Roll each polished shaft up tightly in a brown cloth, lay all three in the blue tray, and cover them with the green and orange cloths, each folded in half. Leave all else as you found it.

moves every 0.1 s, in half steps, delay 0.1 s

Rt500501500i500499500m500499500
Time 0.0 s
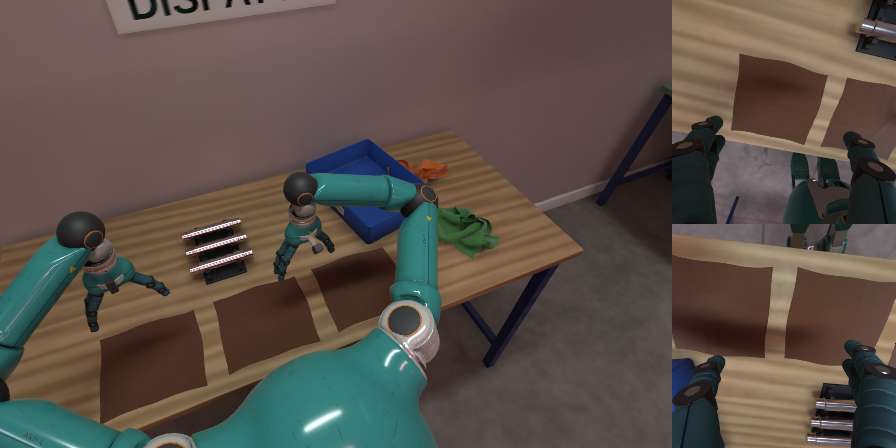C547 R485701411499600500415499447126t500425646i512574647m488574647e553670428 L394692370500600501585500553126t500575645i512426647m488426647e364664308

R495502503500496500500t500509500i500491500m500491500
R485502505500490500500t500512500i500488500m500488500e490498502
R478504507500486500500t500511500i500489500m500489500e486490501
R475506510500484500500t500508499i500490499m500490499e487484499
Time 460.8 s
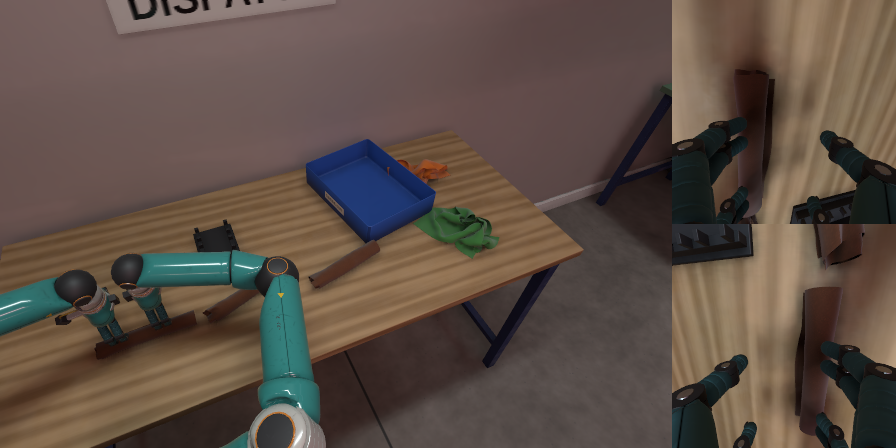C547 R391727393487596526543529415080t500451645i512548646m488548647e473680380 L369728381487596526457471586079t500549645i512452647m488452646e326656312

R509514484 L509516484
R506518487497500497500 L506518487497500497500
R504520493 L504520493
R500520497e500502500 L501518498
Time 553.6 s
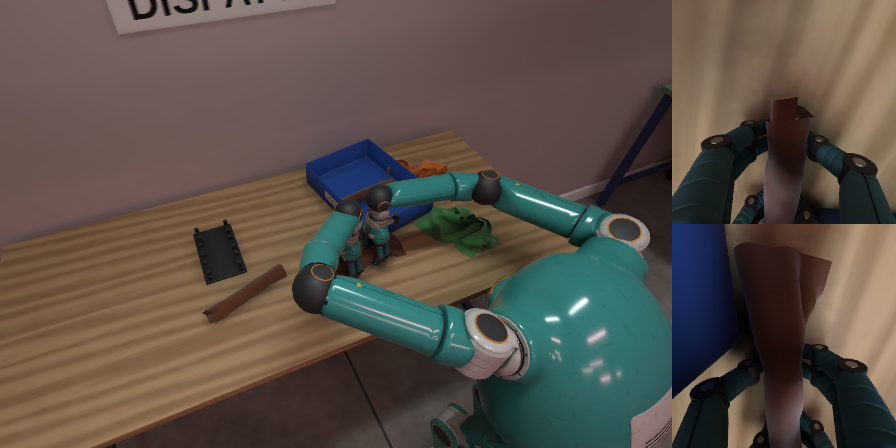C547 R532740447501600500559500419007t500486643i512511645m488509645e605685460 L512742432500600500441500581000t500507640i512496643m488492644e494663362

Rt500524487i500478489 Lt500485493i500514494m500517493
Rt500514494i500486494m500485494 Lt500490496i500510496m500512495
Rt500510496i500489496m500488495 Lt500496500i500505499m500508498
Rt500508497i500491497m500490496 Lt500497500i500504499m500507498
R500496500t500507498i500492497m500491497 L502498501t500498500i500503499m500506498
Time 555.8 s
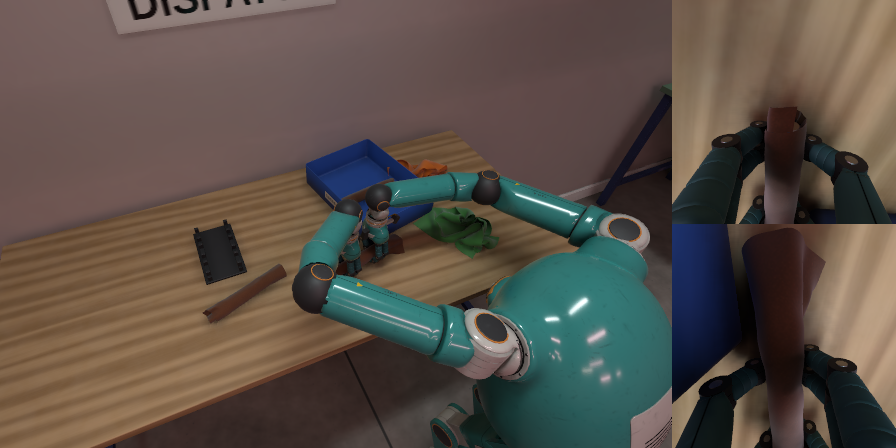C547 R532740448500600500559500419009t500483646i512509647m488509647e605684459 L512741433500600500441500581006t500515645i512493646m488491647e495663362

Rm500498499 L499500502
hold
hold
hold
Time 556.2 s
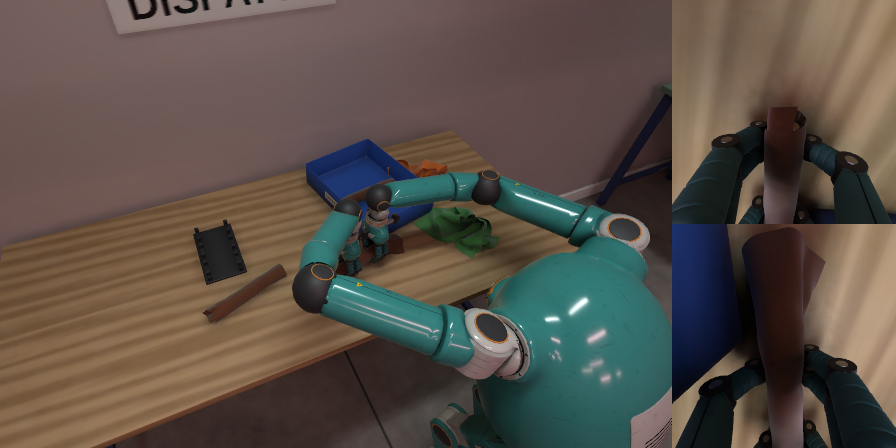C547 R532740448500600500559500419009t500483646i512509647m488509647e605684459 L512741433500600500441500581006t500515645i512493646m488490647e495663362

hold
hold
R499498502
hold
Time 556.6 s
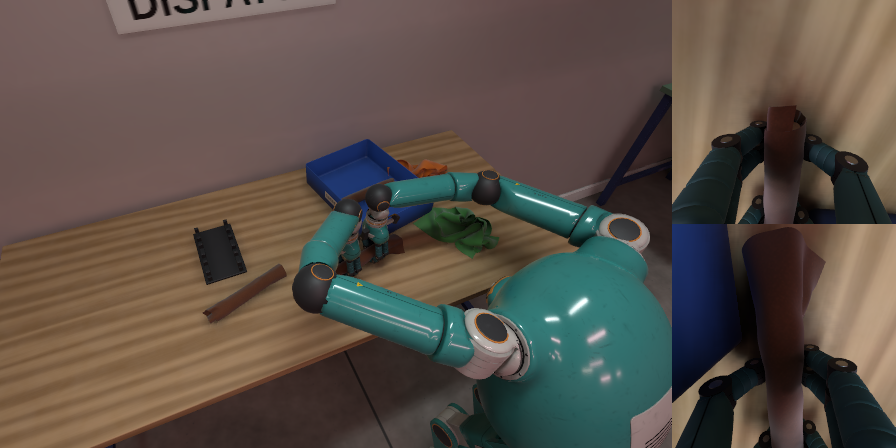C547 R532740448500600500559500419009t500483646i512509647m488509647e605684459 L512741433500600500441500581006t500515645i512493646m488490647e495663362

hold
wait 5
R500492500 L500496500
R501486498 L501490498
R503476497 L503480497
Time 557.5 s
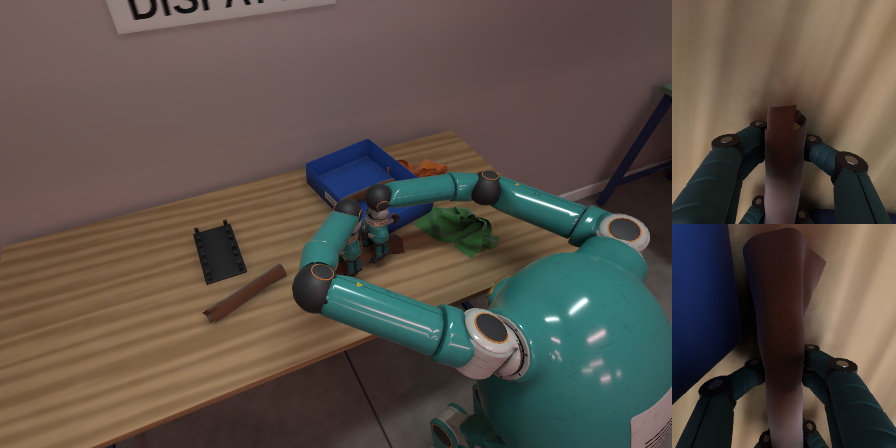C547 R532740448500600500559500419010t500483646i512510647m488509647e605684459 L512741433500600500441500581007t500515645i512492646m488490647e495663362

R504470493 L505472494
R506468490 L508472491
R508470488 L509472489
R511476488 L511478488t500499500e502486489
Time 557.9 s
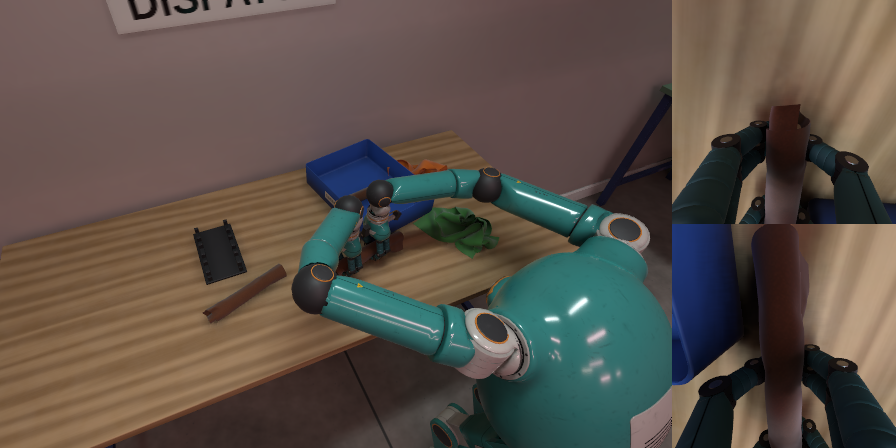C547 R533734446500600500559500419010t500483646i512510647m488510647e606681460 L513736431500600500441500581007t500516646i512492646m488490647e495661360

R513484482500502500500 L512486484500502500500e500486484
R517488478 L516490479e499492483
R518488476 L518488476e499492480
R521490470 L521492473e500490482
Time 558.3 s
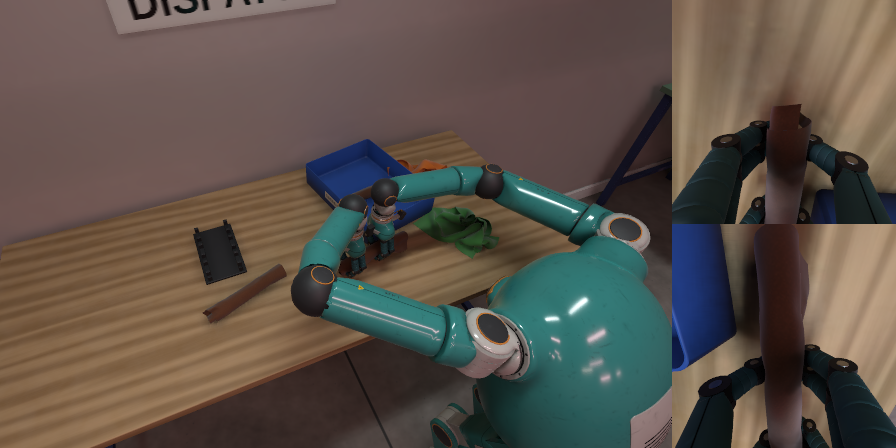C547 R536731442500600501558500419010t500483646i512510647m488510647e607681462 L516733427500600500442500581008t500516646i512492646m488490647e495659356

R522488469500502500500 L522492472500502500500e499492477
R525490466 L523492467
R526494464 L526494464498502499500
R525494466498502499500e505496507 L525496466
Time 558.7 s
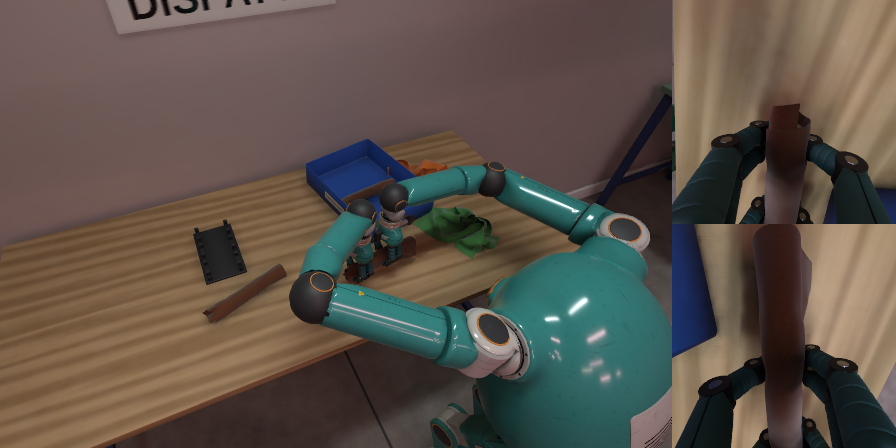C547 R540730436500600501558501418011t500482646i512510647m488510647e609680464 L520732422500600501442499582008t500516646i512492646m488490647e494658352

R525494466e509496508 L525496469
R524494470e505498504 L522496472500502500500
R520494475e503498503 L518496476
R516498479e502500501 L514500481
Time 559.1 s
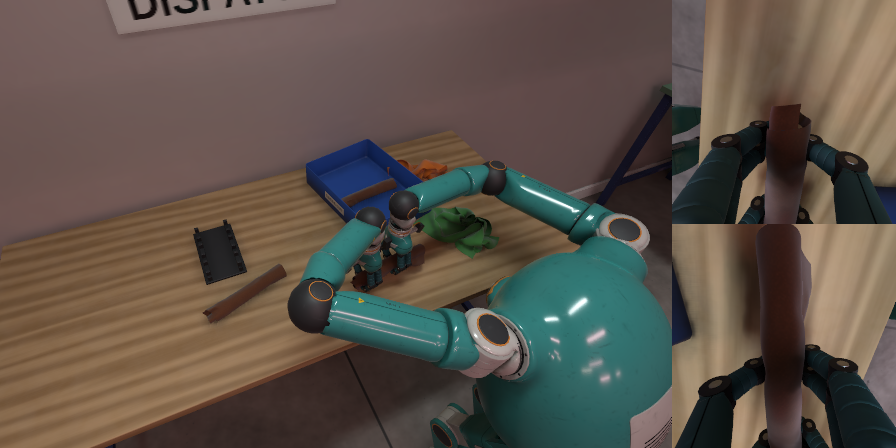C547 R545730429500600500557500418011t500482646i512510647m488510647e610680465 L525731415500600500443500582008t500516646i512492646m488490647e494657348

R510496485e502500501 L509498487
Re502498501 L505496494
L503498497
R500496500
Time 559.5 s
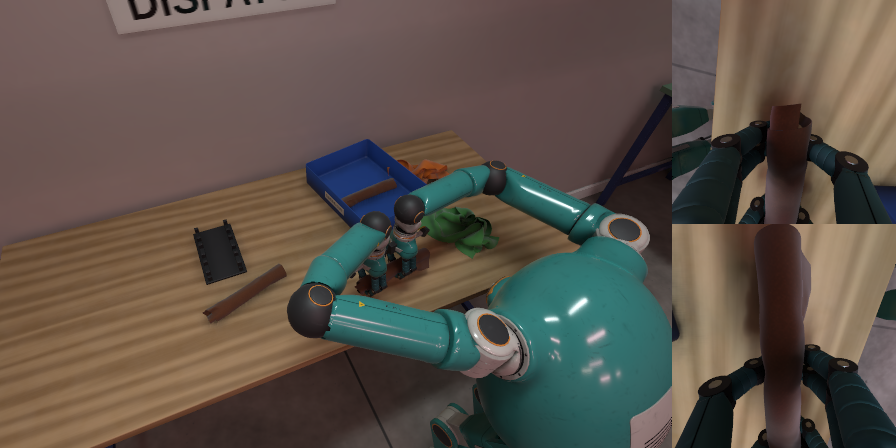C547 R547730426500600500557500418011t500482646i512511647m488510647e610681465 L527731412500600500444500583008t500516646i512492646m488490647e494657346

hold
hold
hold
R501498498
hold
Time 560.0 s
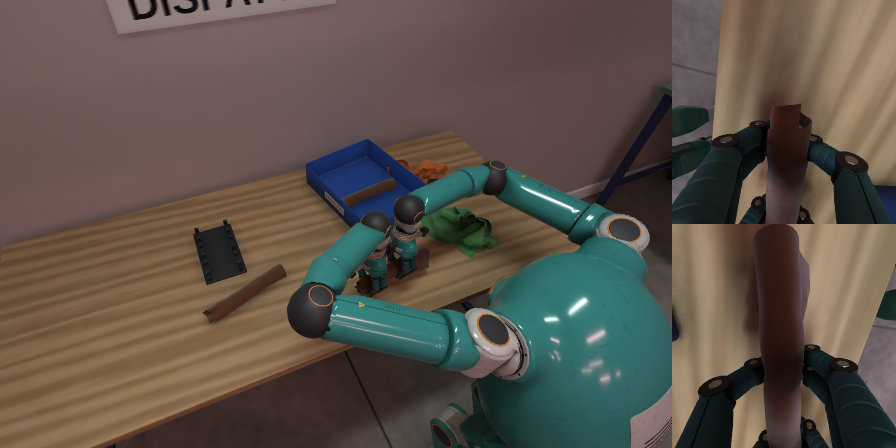C547 R547730426501600500557500418011t500482646i512510647m488510647e610681465 L527731412500600500444500583008t500516646i512492646m488490647e494657346

hold
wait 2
B500501500
B500507500
B500515501
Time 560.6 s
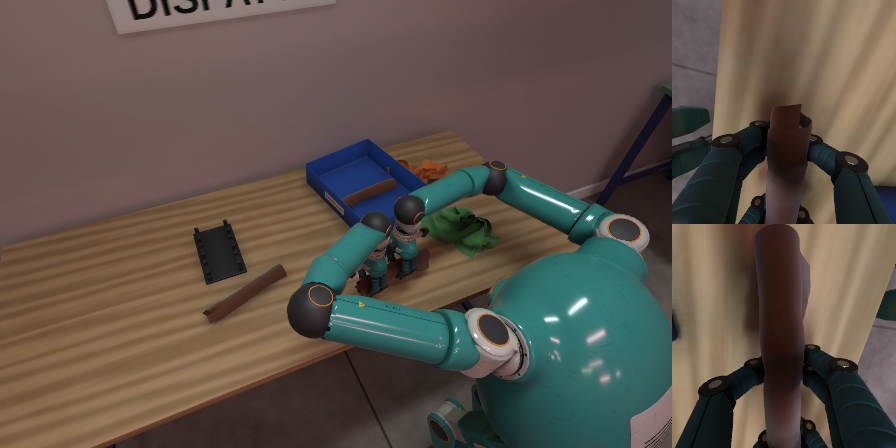C547 R547730426500600500557500418011t500482646i512511647m488510647e609681465 L527731412500600500444500583008t500516646i512492646m488490647e493657345

B500522501
B500528501
B500531501
B500532501
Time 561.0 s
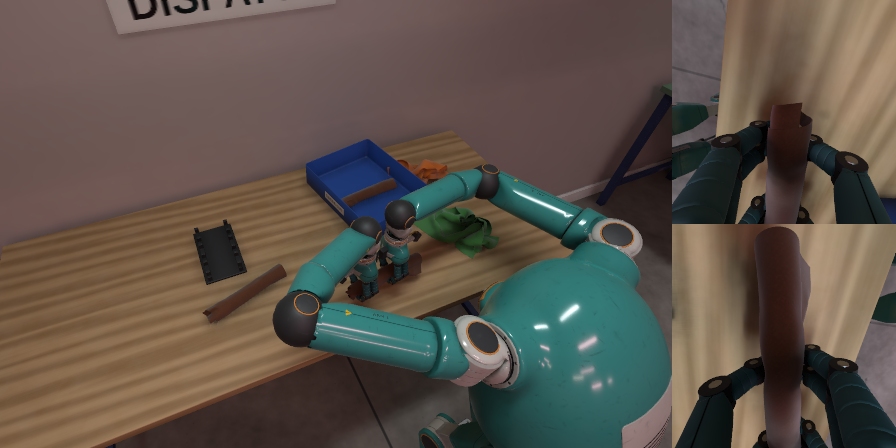C547 R539730420500600500557500418011t500482646i512511648m488510647e599681458 L518731406500600500443500582008t500516646i512492646m488490647e484657339

B500531501
B500528501
B500522500
B500515500
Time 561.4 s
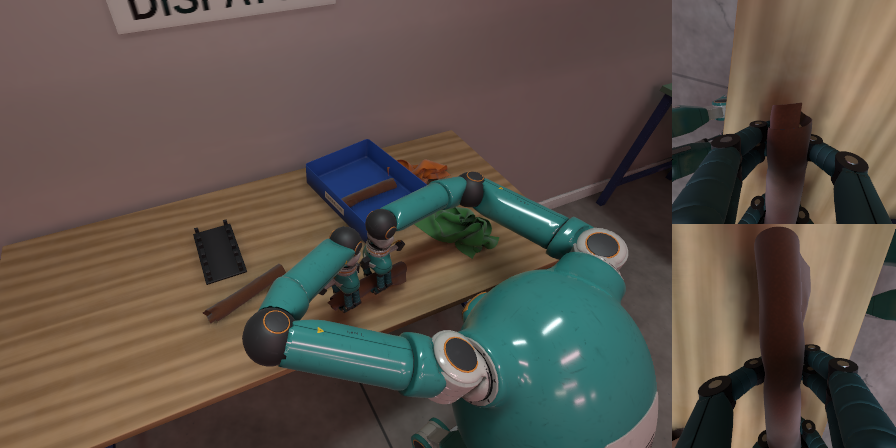C547 R528730413501600500557500418011t500482646i512511648m488510647e591681453 L508732399500600500443500582008t500516646i512492646m488490647e476657333

hold
hold
Lm500503499
hold
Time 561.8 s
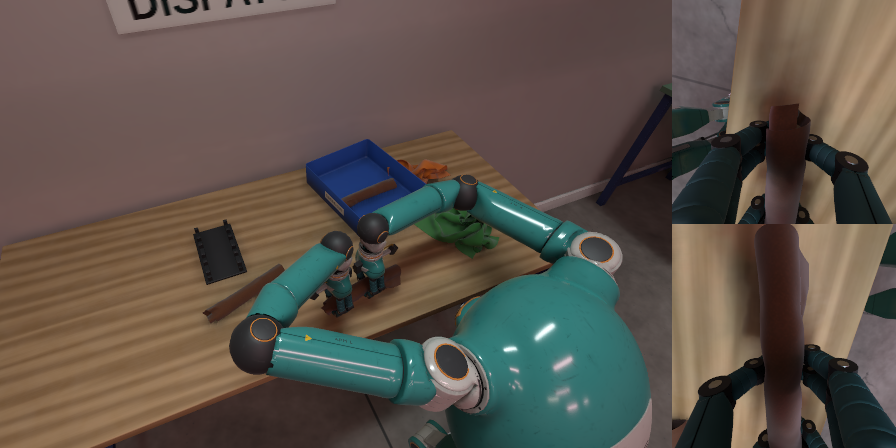C547 R526730411501600500557500418011t500482646i512511648m488510647e588681450 L505731397500600500443500582008t500516646i512492646m488490647e473657331

hold
hold
hold
hold
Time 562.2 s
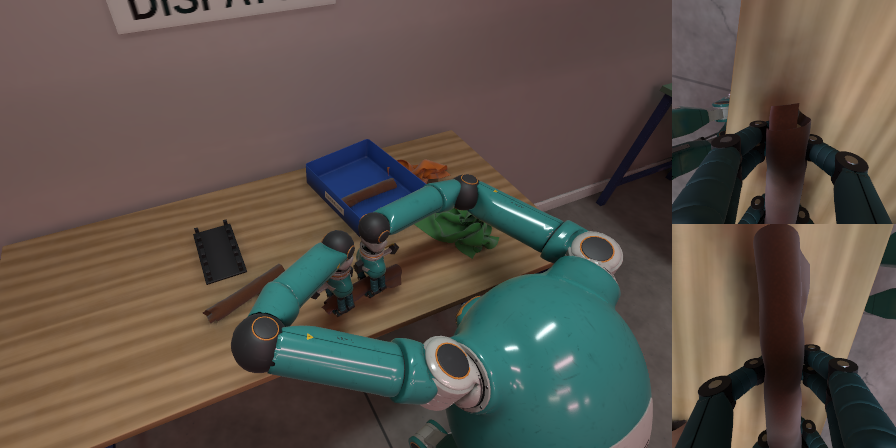C547 R526730411501600500557500418011t500482646i512511648m488510647e588681451 L505731397500600500443500582008t500516646i512492646m488490647e473657331

hold
R500498500 L500500500
R500502500 L500504500
R499506502 L499508502
R499510502 L497510503
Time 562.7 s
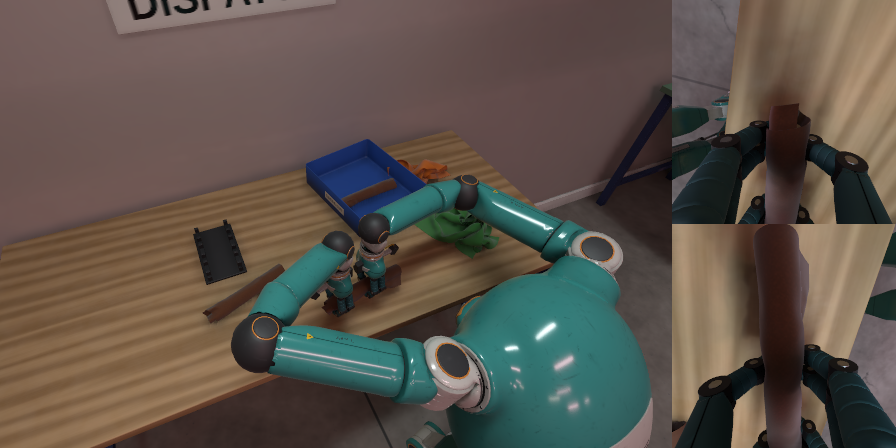C547 R525731411501600500557500418011t500482646i512511648m488510647e588681450 L505733397500600500443500582008t500516646i512492646m488490647e473657331

R500512503500502500500 L497512503
R499514504 L498514506
R496514505 L498516506
R496514505 L496516505
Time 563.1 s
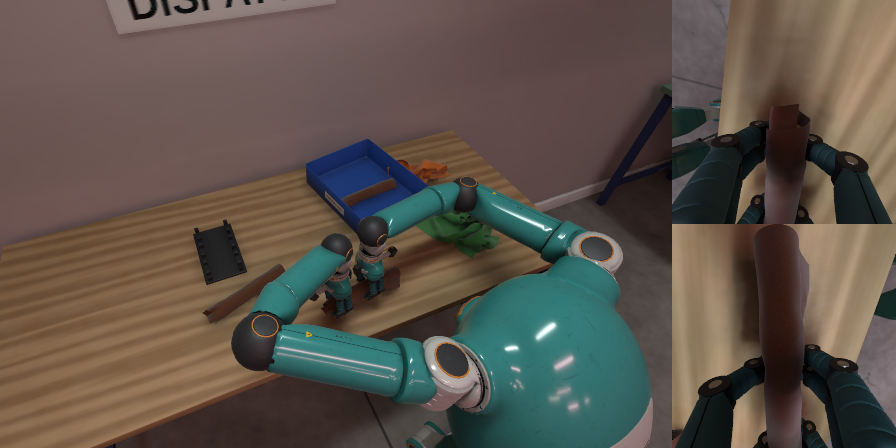C547 R525735412501600500556500417011t500482646i512511648m488510647e588684451 L505736398500600500443500582008t500516646i512492646m488489647e472659332

R496514505 L495516506
R498512506 L496514507
R498510506 L496512507
R498508506 L496510505
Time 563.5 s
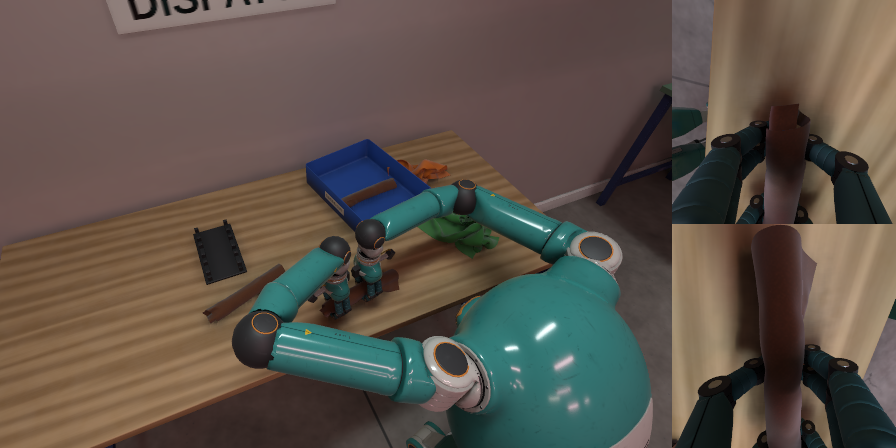C547 R524739413501600500556500417011t500482646i512511648m488510647e588686451 L504740399500600500443500582008t500516646i512492646m488489647e472660334

R497506503 L497508503
R497502503 L497504503
R499500502 L499500502
hold
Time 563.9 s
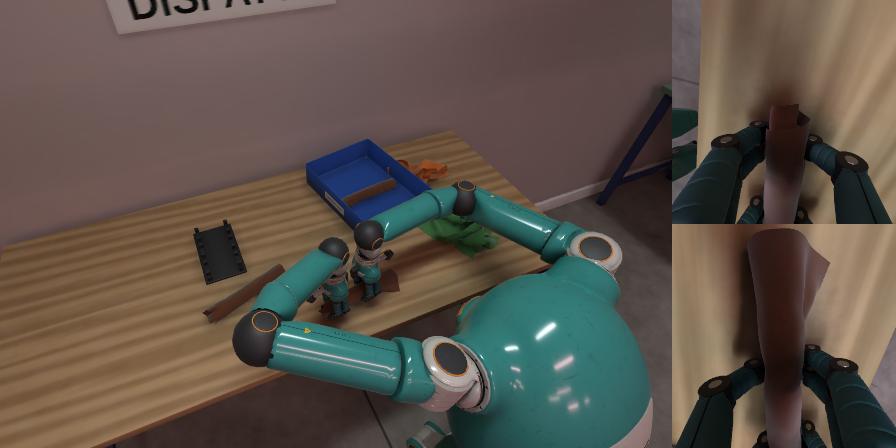C547 R523740414501600500556500417011t500482646i512511648m488510647e588686450 L503741400500600500443500582008t500516646i512492646m488489647e472661335

hold
R501500498t500503499i500497499m500497499 L500500500500502500500t500499499m500503499
Rt500495500i500507500m500507500 Lt500507501i500491502m500493501
Rt500480500i500524501m500524501 Lt500522501i500473502m500476501
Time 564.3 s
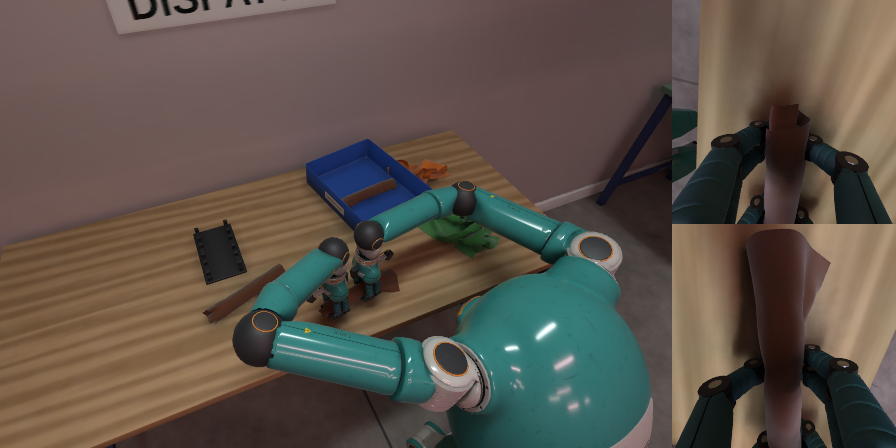C547 R523740414500600500557500417013t500481646i512511647m488511647e588686450 L503741400500600500444500583010t500518646i512491647m488489647e472661335

R500500500t500471500i500534500m500535500 Lt500530500i500463500m500466500
Rt500474498i500529499m500530499 Lt500528498i500467498m500470499
Rt500485499i500527497m500528497 Lt500516498i500477497m500472496
Rt500494499i500514497m500516497 Lt500506499i500490499m500480496
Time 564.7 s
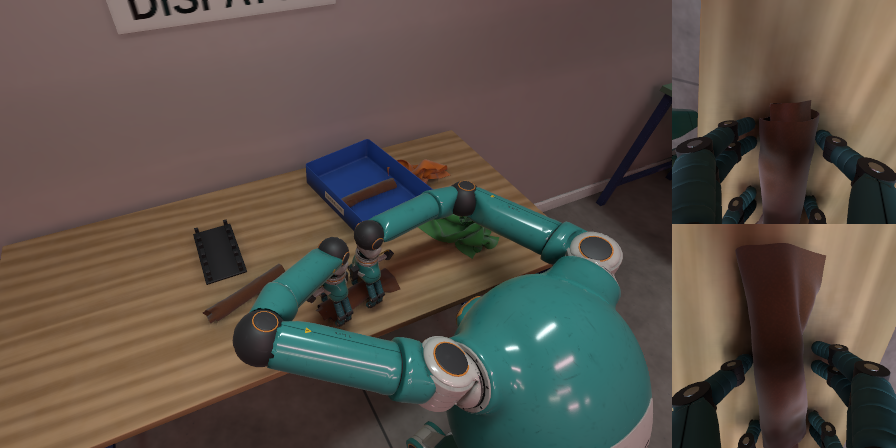C547 R523740414501600500557500418071t500454646i512542648m488542648e588686450 L503741400500600500444500583071t500546646i512457647m488459648e472661335

Ri500505499m500505499 Li500497500m500494499
Ri500498500m500498500 Li500501500m500503500
Ri500497501m500496501 Lm500506501
Li500501500m500504501
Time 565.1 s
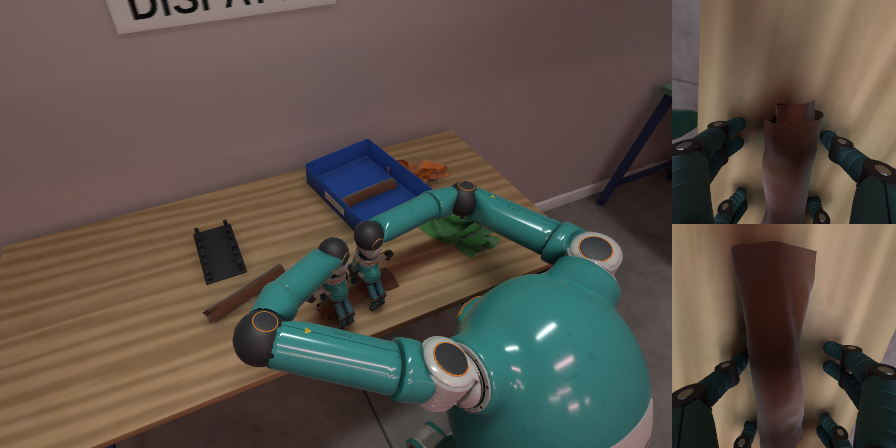C547 R523740414501600500557500418082t500451645i512549646m488550646e588686450 L503741400500600500444500583081t500549645i512452646m488450646e472661335

Lm500502501
hold
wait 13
R503494503502500501500 L504492501502500501500
R506486502505500504500 L506486502505500504500
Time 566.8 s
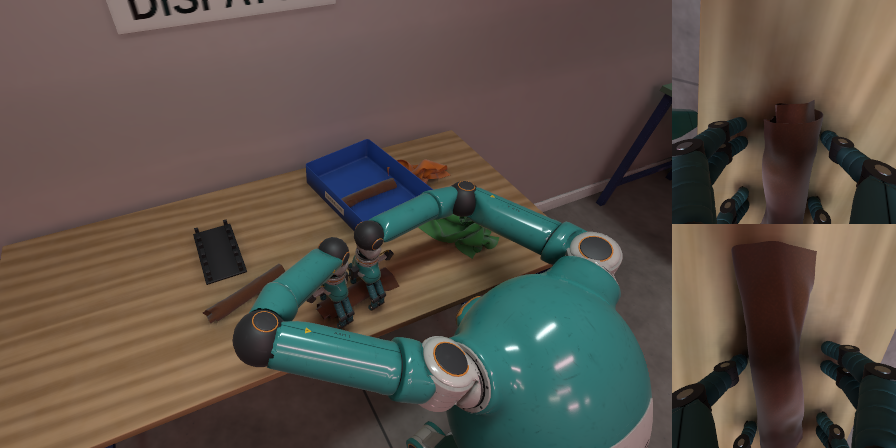C547 R523740414501600500557500418081t500451645i512548647m488548647e588686450 L503741400500600500444500583080t500549645i512452646m488452647e472661335

R507480504506500505500 L507480504506500505500
R509478505506500505500 L507476504506500505500
R507476504509500505500 L506474502508500507500
R503476503510500506500 L503474503510500506500
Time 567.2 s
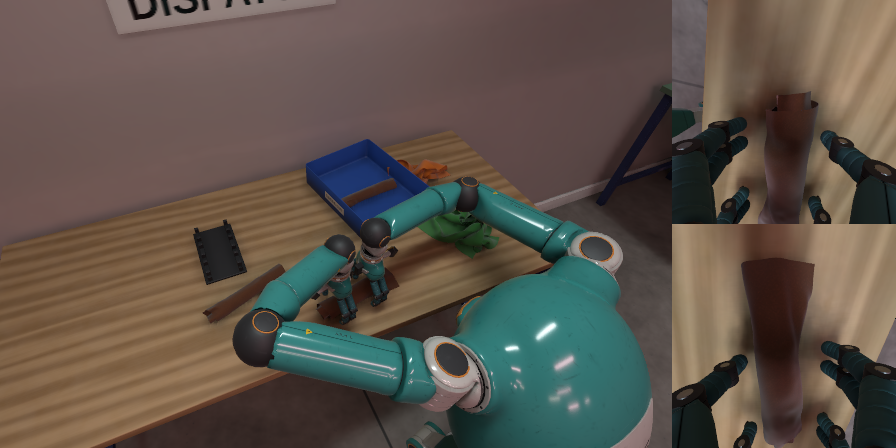C547 R525735415496600506556507418081t500451645i512548647m488548647e590683452 L505736401496600506444493583080t500549645i512452646m488452647e472659334

R500476503512500508500 L500476503512498508500
R499476504512500508500 L499478504512500508500
R498478506512500508500 L498478506512500508500
R493482508512500508500 L496480507512500508500
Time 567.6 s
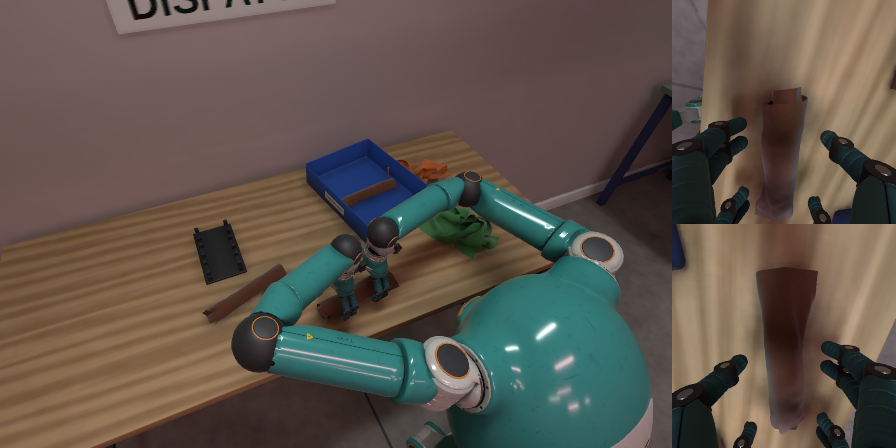C547 R525730416490598515556518419081t500451645i512548647m488548647e590679453 L504730402490598515445482581080t500549645i512452646m488452647e473657330

R493484508510500506500 L496484507510500506500
R495488506509500508500 L493486508510500506500
R496490507508500507500 L493490508508500507500
R498494506506500502500 L496494505505500504500
